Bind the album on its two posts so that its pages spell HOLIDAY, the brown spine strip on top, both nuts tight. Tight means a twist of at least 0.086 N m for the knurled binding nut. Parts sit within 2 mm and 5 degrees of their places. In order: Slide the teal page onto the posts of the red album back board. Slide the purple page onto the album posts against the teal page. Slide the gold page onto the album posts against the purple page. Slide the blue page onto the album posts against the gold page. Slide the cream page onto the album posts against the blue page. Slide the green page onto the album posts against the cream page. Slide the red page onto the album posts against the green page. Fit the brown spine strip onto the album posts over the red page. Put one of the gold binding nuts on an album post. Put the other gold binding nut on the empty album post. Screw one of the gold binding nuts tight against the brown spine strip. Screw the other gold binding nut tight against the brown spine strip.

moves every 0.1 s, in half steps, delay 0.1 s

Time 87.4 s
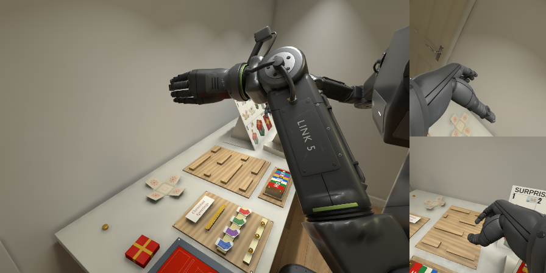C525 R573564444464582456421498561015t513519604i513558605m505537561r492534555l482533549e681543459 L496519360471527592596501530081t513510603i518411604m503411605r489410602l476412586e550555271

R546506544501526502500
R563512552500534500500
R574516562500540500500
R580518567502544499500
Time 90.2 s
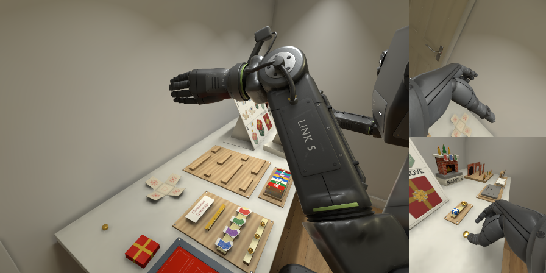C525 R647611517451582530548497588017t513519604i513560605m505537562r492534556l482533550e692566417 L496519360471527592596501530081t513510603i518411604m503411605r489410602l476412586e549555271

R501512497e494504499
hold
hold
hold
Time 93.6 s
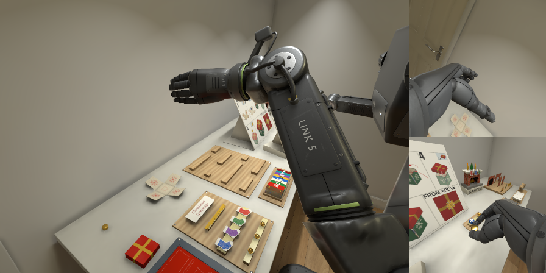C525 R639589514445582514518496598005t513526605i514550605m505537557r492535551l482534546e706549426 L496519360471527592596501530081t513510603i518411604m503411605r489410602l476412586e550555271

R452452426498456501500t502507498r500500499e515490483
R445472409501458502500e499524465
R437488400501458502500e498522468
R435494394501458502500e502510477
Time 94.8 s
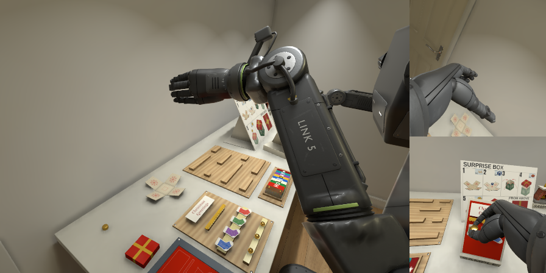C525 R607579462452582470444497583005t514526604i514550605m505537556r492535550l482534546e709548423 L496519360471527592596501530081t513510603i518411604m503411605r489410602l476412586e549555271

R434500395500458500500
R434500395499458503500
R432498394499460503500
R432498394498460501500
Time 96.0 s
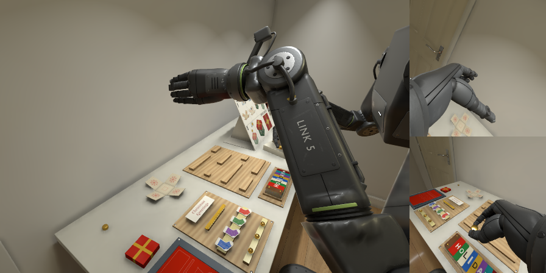C525 R571581404486582445402498522005t514526604i514550605m505537556r492535550l482534546e671569438 L495519360471527592595501530081t513510603i518411604m503411605r489410602l476412586e549555271

R480608465498492501500
R491614479
R495600489
R497578492501500502500
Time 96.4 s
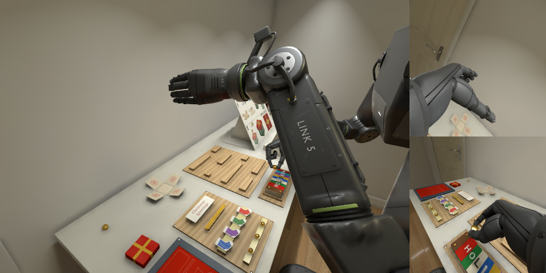C525 R566598396490582443401497514005t514526604i514550605m505537556r492535550l482534546e667573433 L496519360471527592596501530081t513510603i518411604m503411605r489410602l476412586e549555271

R499544496
R501520497
R502504499t500506499i500494499
Rt500505499i500495499
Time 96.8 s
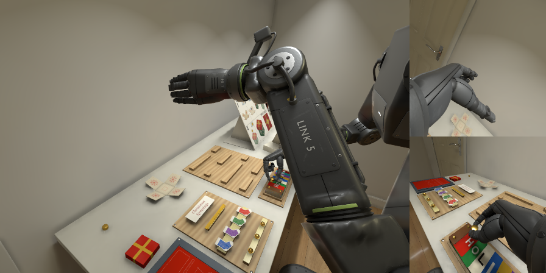C525 R565609395490582444401497514005t514526604i514550605m505537556r492535550l482534546e667574430 L495519360471527592596501530081t513510603i518411604m503411605r489410602l476412586e549555271

hold
R500498500m500500501
R493498490
R487498480
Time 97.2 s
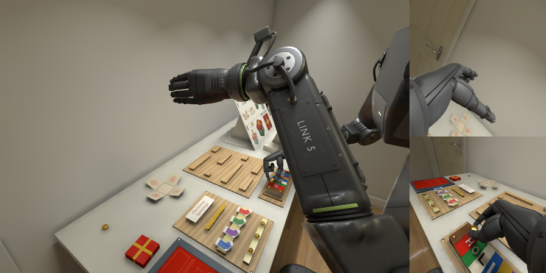C525 R565609395490582444401497514005t514526605i513550606m505537556r492535550l482534546e667574430 L496519360471527592596501530081t513510603i518411604m503411605r489410602l476412586e549555271

R485502477
R486504478
R491506487
R497506492
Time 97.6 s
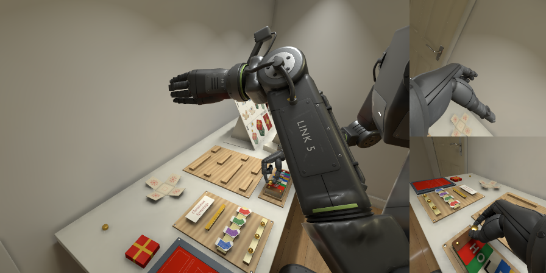C525 R563609391490582444401497514005t514526605i513550606m506537557r492535550l482534546e664576427 L495519360471527592596501530081t513510603i518411604m503411605r489410602l476412586e549555271

R502506499
R503506501
R504504502
hold
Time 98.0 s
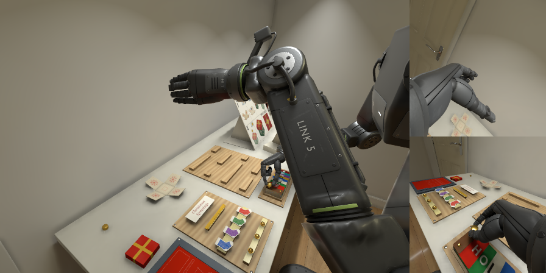C525 R562610390490582444401497514005t514526605i513550606m506537557r492535550l482534546e663576426 L495519360471527592596501530081t513510603i518411604m503411605r489410602l476412586e549555271

R501502502
R498502501
R499502498
R501502494
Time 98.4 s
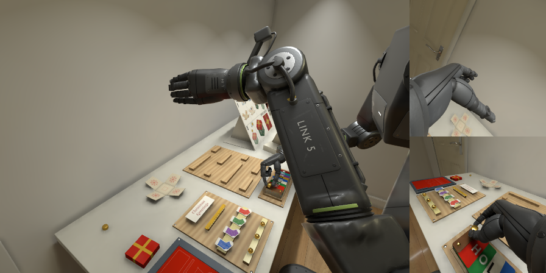C525 R562611391490582444401497514005t514526605i513550606m506537557r492535550l482534546e663576426 L495519360471527592596501530081t513510603i518411604m503411605r489410602l476412586e549555271

R505502497
R506502498
R504502502
hold
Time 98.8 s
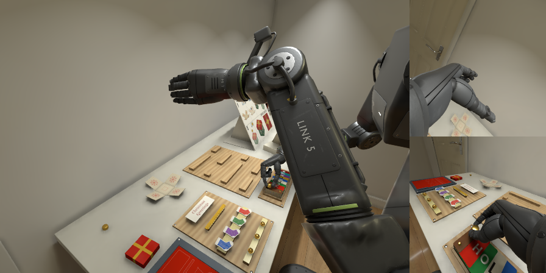C525 R562611390490582444401497514004t514526605i513550606m506537557r492535550l482534546e663576426 L495519360471527592596501530081t513510603i518411604m503411605r489410602l476412586e549555271

R501502502
R501502502
hold
hold
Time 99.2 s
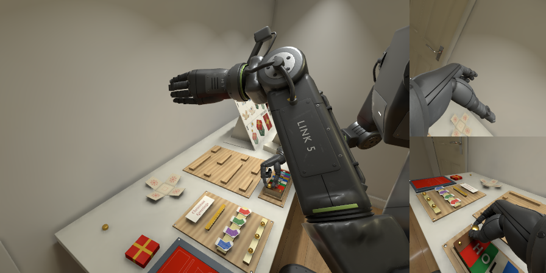C525 R562612390490582444401497514004t514526605i513550606m506537557r492535550l482534546e663576426 L495519360471527592596501530081t513510603i518411604m503411605r489410602l476412586e549555271

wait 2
Rt499502499i500497499
Rt499500500i500499500
Rt500499500i500501500
Rt500499500i500502500
Rt500498500i500503500
Rt500497500i499503500
Rt499493500i499509500m500500502r500500502l500500501
Rt499495500l500500502
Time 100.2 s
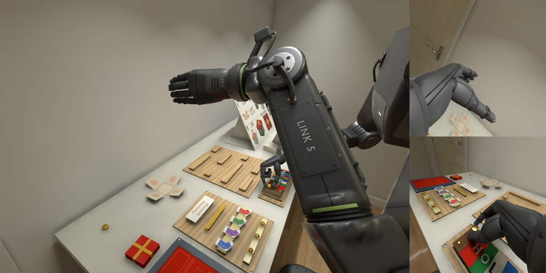C525 R562612390490582444401497514010t514523605i513553606m506537557r492535550l482534546e663576426 L495519360471527592596501530081t513510603i518411604m503411605r489410602l476412586e549555271

Rt499497500
Ri500501500m500500502r500500502l500500502
hold
Rm500500502r500500502
Rm500500502l500500501
Rr500500501
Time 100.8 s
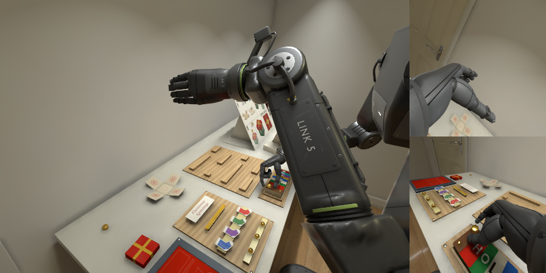C525 R562612390490582444401497514017t513518605i512560606m506537561r492535554l482534549e663576426 L495519360471527592596501530081t513510603i518411604m503411605r489410602l476412586e549555271

R502492499r500499501
R502480499r500499501l501499501
R502470499
R503470501
R503478501
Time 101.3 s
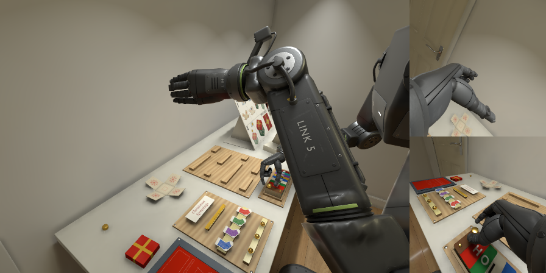C525 R562609390490582444401497514017t513518605i512560606m506536562r492534555l482533550e663576426 L495519360471527592596501530081t513510603i518411604m503411605r489410602l476412586e549555271

R503488501
hold
hold
hold
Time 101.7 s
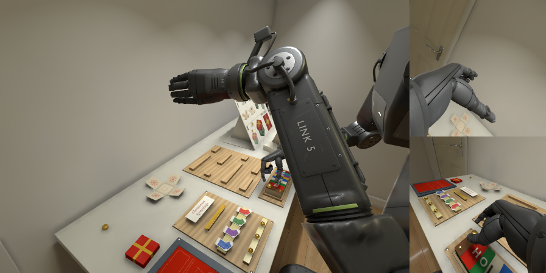C525 R562606390490582444401497514017t513518605i512560606m506536562r492534555l482533550e663576427 L495519360471527592596501530081t513510603i518411604m503411605r489410602l476412586e549555271

B500502500
B500507500
B501515500
B501524500
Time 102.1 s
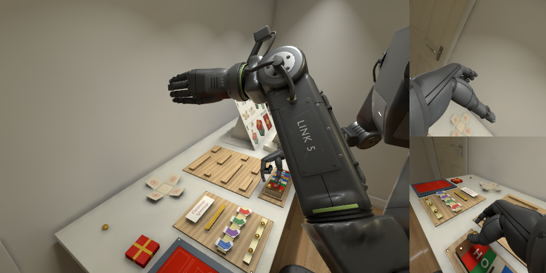C525 R561606389489582444401497514017t513518605i512560606m506536562r492534555l482533550e663576426 L495518359471527592596501530081t513510603i518411604m503411605r489410602l476412586e549555270

B501532500
B501538500
B501544500
B501550501
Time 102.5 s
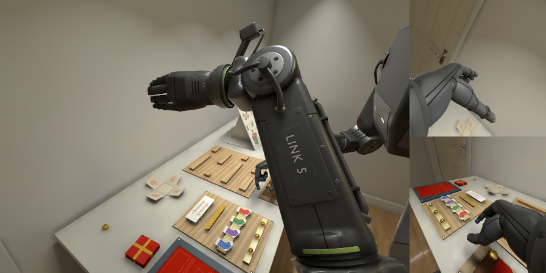C525 R552606377490582444401497514017t513518605i512560606m506536562r492534555l482533550e655576415 L486519347471527592596501530081t513510603i518411604m503411605r489410602l476412586e541555259

B502555501
B502559500
B502562500
B502564500
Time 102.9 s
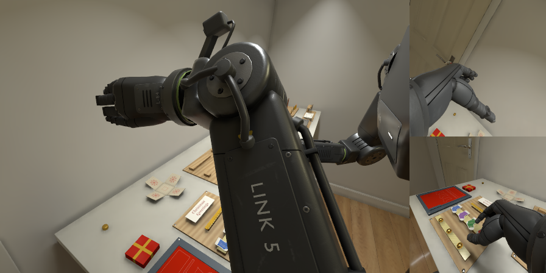C525 R538606357490582444401497514017t513518605i512560606m506536562r492534555l482533550e641576396 L472519326471527592595501530081t513510603i518411604m503411605r489410602l476412586e528555240

B502565500
B502564500
B502563501
B502561501
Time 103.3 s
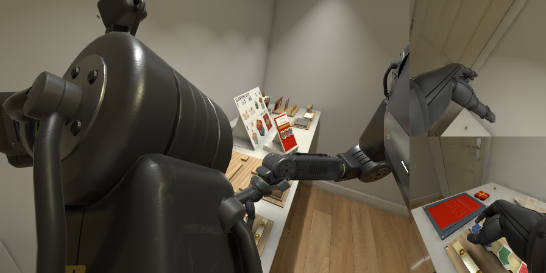C525 R522606333490582444401497514017t513518605i512560606m506536562r492534555l482533550e625576372 L455519302471527592595501530081t513510603i518411604m503411605r489410602l476412586e512555217

B502558500
B502554500
B501549500
B501543500
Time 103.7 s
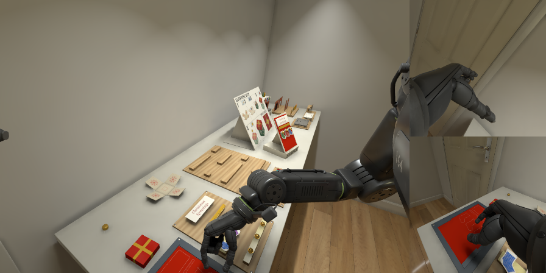C525 R507606312490582444401497513017t513518605i512560606m506536562r492534555l482533550e610576352 L441519282471527592595501530081t513510603i518411604m503411605r489410602l476412586e497555196

B501536500
B501529500
B501522500
B501514500
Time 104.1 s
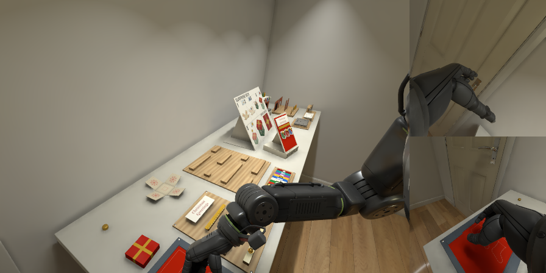C525 R499606300490582444401497513017t513518605i512560606m506536562r492534555l482533550e601576338 L433519269471527592595501530081t513510603i518411604m503411605r489410602l476412586e488555182

B500506500
hold
hold
hold
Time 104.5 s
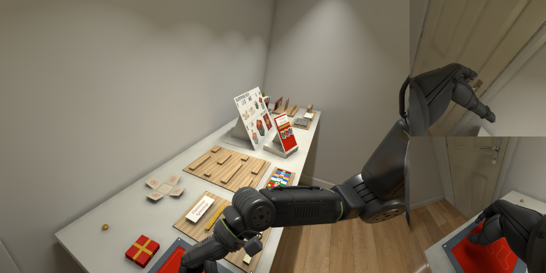C525 R498606298490582444401497513017t513518605i512560606m506536562r492534555l482533550e599576335 L431519268471527592595501530081t513510603i518411604m503411605r489410602l476412586e485555179

hold
hold
hold
hold
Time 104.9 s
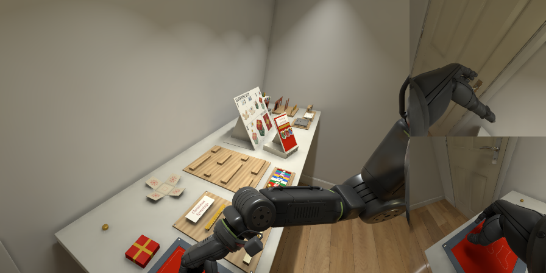C525 R498606298490582444401497513017t513518605i512560606m506536562r492534555l482533550e599576335 L431519268471527592595501530081t513510603i518411604m503411605r489410602l476412586e486555179

hold
R483498518500508500500
R462500537500518500500
R439500557500528500500
